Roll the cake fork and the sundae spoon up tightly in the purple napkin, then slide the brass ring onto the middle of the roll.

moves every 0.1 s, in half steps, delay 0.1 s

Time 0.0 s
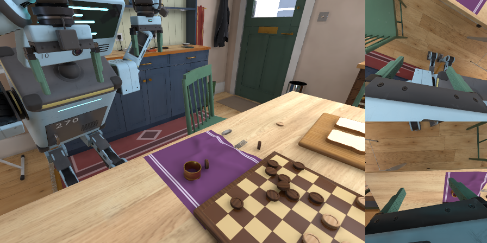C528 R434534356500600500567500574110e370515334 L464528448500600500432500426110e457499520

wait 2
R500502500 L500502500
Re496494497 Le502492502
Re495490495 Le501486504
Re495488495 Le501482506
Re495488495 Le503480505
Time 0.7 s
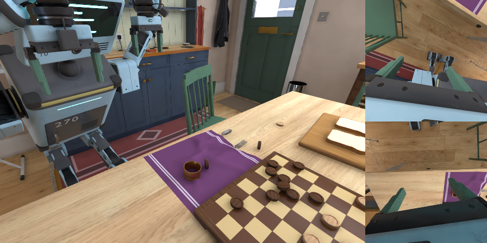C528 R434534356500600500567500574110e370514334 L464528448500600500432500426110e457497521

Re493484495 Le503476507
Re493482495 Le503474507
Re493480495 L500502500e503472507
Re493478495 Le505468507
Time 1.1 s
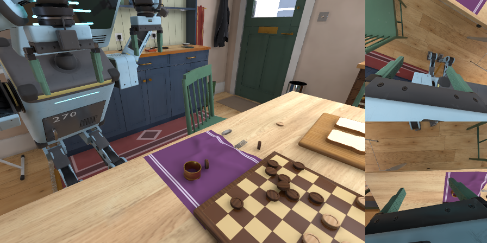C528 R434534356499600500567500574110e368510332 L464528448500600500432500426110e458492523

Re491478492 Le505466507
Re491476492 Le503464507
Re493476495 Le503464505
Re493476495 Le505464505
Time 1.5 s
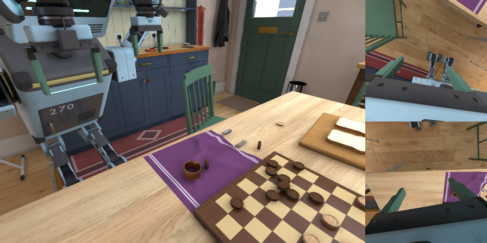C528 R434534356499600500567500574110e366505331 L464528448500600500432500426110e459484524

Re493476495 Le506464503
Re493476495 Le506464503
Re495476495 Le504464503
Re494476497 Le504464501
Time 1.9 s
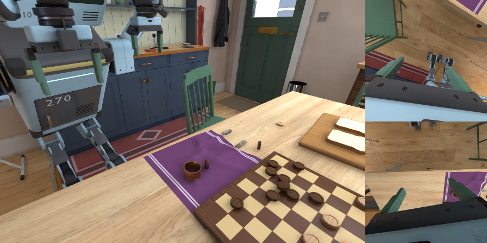C528 R434535356499600500567500574110e365499330 L464528448500600500432500426110e460476525

R502500500e494476497 Le506466501
Re494476497 Le506466499
Re494476497 L500500500e504466499
Re494478497 Le504466499
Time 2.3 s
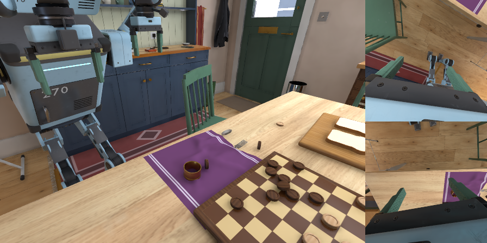C528 R434535356499600500568500574110e364494329 L464528448500600500432500426110e461469525

Re496478497 Le505466497
R500498500e496478497 Le505468497
Re496482497 Le505472497
Re496486497 Le505478497
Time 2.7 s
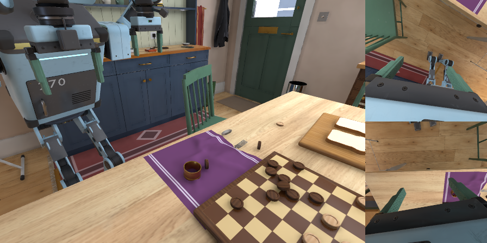C528 R434534356499600500568500574110e364490329 L464528448500600500432500426110e462462524

R500498500e498488498 L500498500e502482498
Re498488500 Le500484498
hold
Re498494500 L500498502e500492500
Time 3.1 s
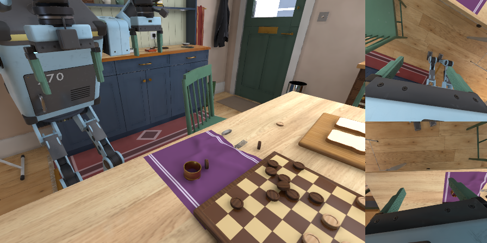C528 R434534356499600500568500574110e363487329 L464528448500600500433500426110e462459524

Le502494500
hold
hold
hold
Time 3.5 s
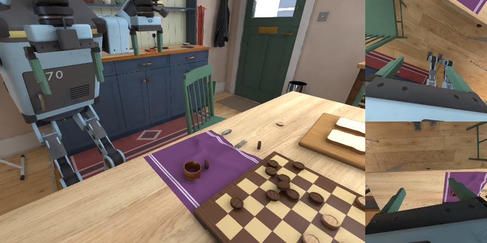C528 R434535356499600500568500574110e363487329 L464528448500600500433500426110e462458524

hold
hold
B502504499
B505509498
B509515497
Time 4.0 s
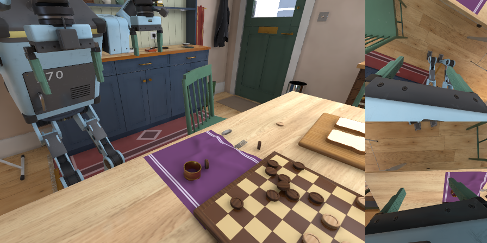C528 R435534356499600500568500574110e365487329 L465528448500600500432500426110e464458524

B512520497
B514525496
B516529495
L500500500 B518532494
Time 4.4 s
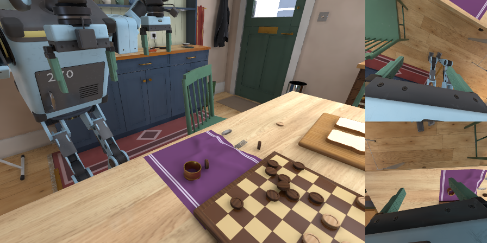C528 R445534359499600500569500573110e374487333 L476528451500600500431500427110e476458527

B520534493
R502500500 B520536493
B521537493
B521536493
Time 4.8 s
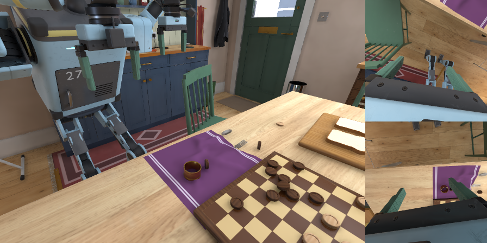C528 R460534363499600500570500571110e389487338 L493528454500600500430500429110e494458530

B520535493
B518533494
B517530495
B515526495
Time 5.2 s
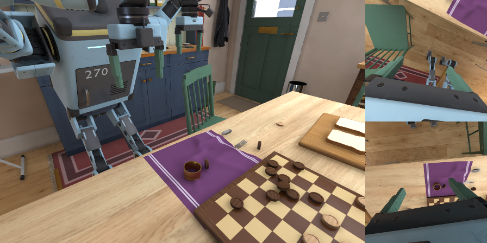C528 R474534366499600500571501570110e402487343 L509528456500600500429500430110e511458532

B512522495
B509517497
B507511498
B504505499
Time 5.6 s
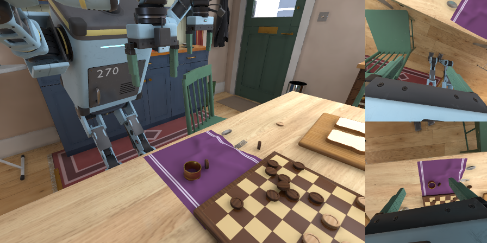C528 R482534368499600500572501569110e409487345 L517528458500600500428500431110e520458533

hold
hold
hold
hold
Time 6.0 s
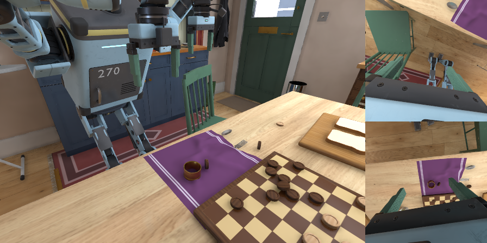C528 R482534367499600500572500569110e409487345 L517528457500600500428500431110e521458533

hold
hold
hold
hold
L502500500500498500500
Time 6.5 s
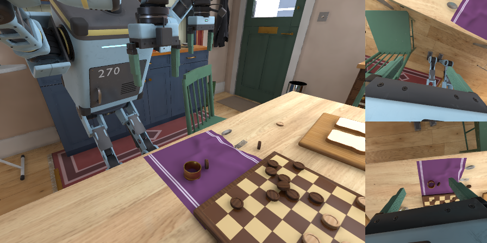C528 R482534367499600500572500569110e409487345 L517528457500600500428500431110e521458533

L508498501498496500500
L516496503494490501500
L523494506492486500500
L531492510491482502500
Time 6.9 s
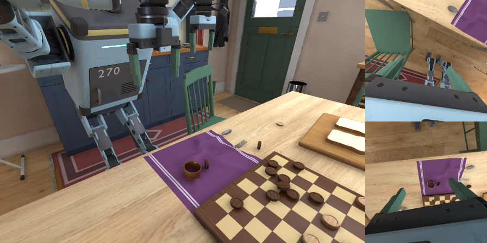C528 R482534367499600500572500569110e409487345 L521527458500600495434497425110e521460536

L537492511489476502500
L544494512487472504500
L550494515485470503500e500532545
L553496520483466505500
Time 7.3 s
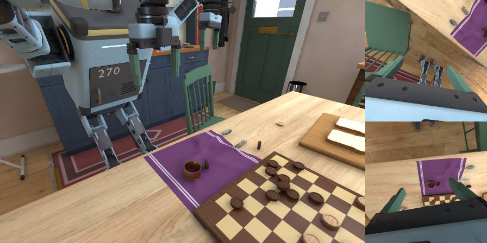C528 R482534367499600500572500569110e409487345 L531526461499599485451486414110e522466545

L555500522482464509500
L557506523482462511500
L559514523483460513500
L559522521483460515500
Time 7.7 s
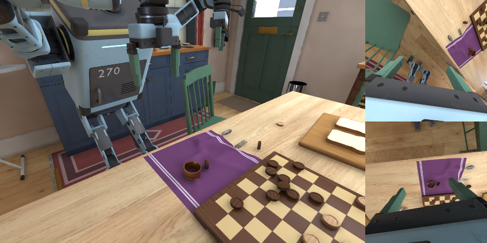C528 R482534367499600500572500569110e409487345 L542527466497596472476472407110e524479555

L556532517482462519500e516582534
L553540510484462521500e522590524
L546550503485464524500e524592513
L540556491487468524500e526592501
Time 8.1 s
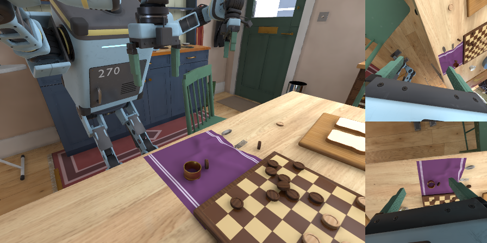C528 R482534367499600500572500569110e409487345 L554537468490590457511458410110e528498561

L533564478489470526500e528592491
L525568464491474527500e535590476
L515570450495478528500e536590462
L505570438499482526500e539586446
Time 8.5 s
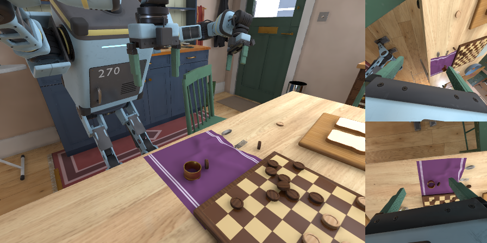C528 R482534367499600500572500569110e409486345 L559549461482585450534458416110e535518556

L496568424501486525500e538572436
L485564416504490521500e538560426
L476556408509494518500e536548417
L471552405512496514500e533540411
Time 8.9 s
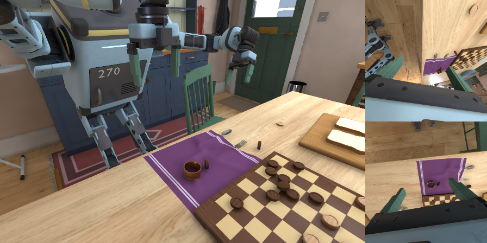C528 R482534367499600500572500569110e409487345 L556564441471583452547469417110e543532540

L467548404515498509500e530528406
L462544409517498505500e526516403
L461540417520498502500e522506404
L463540428523498498500e517496408
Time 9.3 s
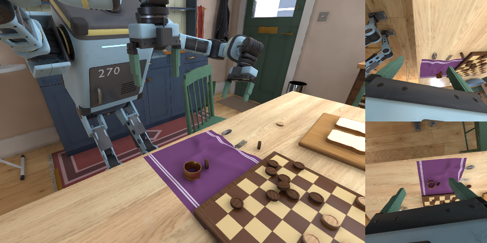C528 R482534367499600500572501569110e409487345 L549572424468587462549481415110e549536519

L467538437525496495500e511492406
L471534446528494489500e507488410
L476530453527494487500e503482419
L481526460525494484500e500478425
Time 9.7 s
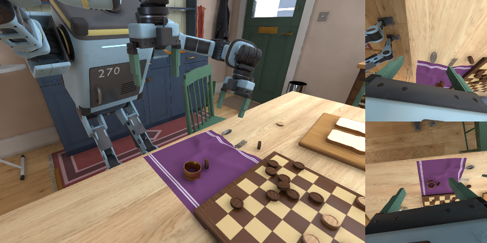C528 R482534367499600500572501569110e409487345 L543580411474594479552495415110e551533500

L488520465522492482500e496478432
L493516472520492481500e493478440
L497510475516494481500e492476446
L498506479514496482500e492478454
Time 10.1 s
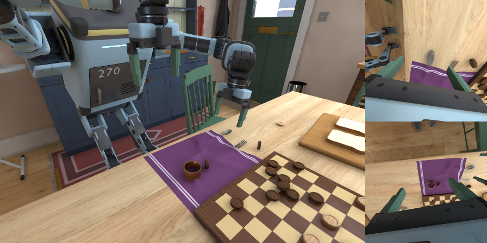C528 R482534367499600500572500569110e409486345 L541584404490599494556501417110e549528486

L501504484511496484500e493482462
L503502486508496487500e493484470
L502500490506496489500e494486479
L501500494503498493500e496490487
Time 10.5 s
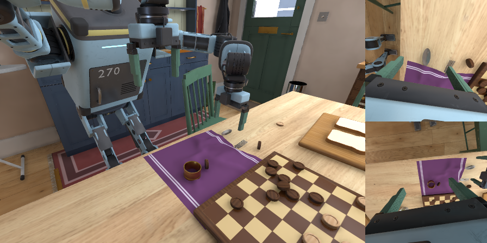C528 R482534367499600500572500569110e409487345 L541584402499600500559500419110e548525479

L501500496501498496500
hold
hold
hold
R505508497500510500492 L500500502500500500495
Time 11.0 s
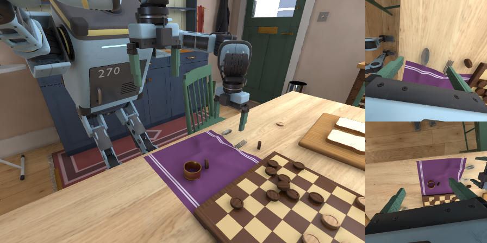C528 R482534367499600500572500569110e409487345 L541584401500600500559500420110e548524478

R513520494500524500468 L502504502500500500482
R526538491500546500500 L502508502
R535554486500566500460 L502512502500498500483
R544568484500582498470 L501514504
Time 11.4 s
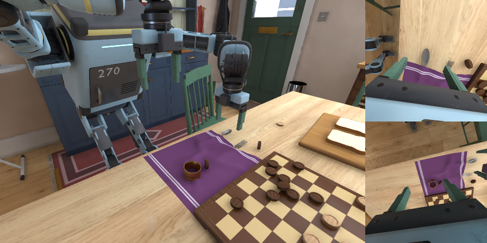C528 R487542365499600500590501543064e413489346 L541586402500600500560500420078e548525478

R550574481500594498500e539524511 L501516504500496500481
R552578481500598500500e546526517 L499514504
R552578481500598500500e543528518 L501514504500496500482
R550578481500598498500 L501514504
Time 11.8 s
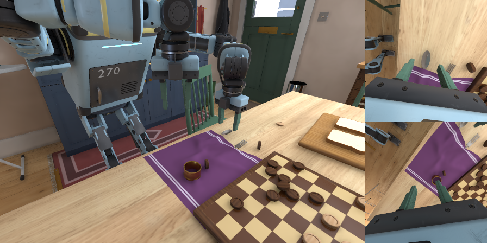C528 R496556362499600500599501483048e423495349 L541589403500600500561500421052e548526479

R550578481500600498500 L502518502500498500495
R551578479500600500500 L502524502
R551576479500598500500 L500532502
R546570482500588500500 L500530502
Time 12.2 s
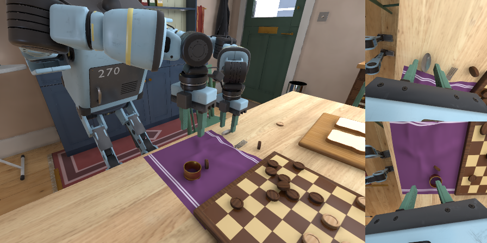C528 R507573357499600500562500421048e433505354 L542593403500600500563500422040e548529479

R539560485500576500500 L500524500
R528542489500556500500 L500514500
R518526493500534498500 L498510500
R509512498500516498500 L498512500502500500500
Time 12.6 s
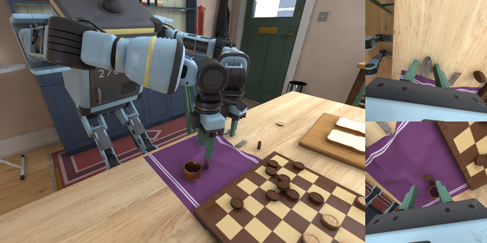C528 R514584354499600500517500401048e440513360 L542596403500600499563499422040e547530479

hold
hold
R500502498
hold
hold
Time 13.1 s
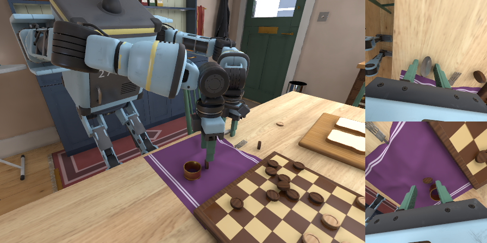C528 R515585354500600500512500401048e440513360 L542596403500600500563500422040e547530479

hold
R500502498
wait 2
R502500498
hold
R502506498500500500497
R503518496
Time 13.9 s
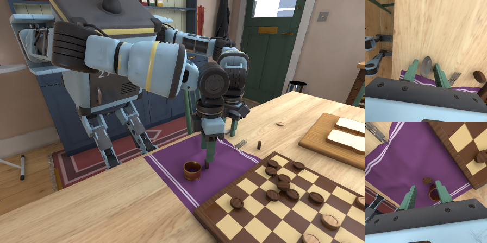C528 R515585354500600500512500401048e440514360 L542596403500600500563500422040e547530479

R505528495500500500496
R505534495
R503534494
R501532496
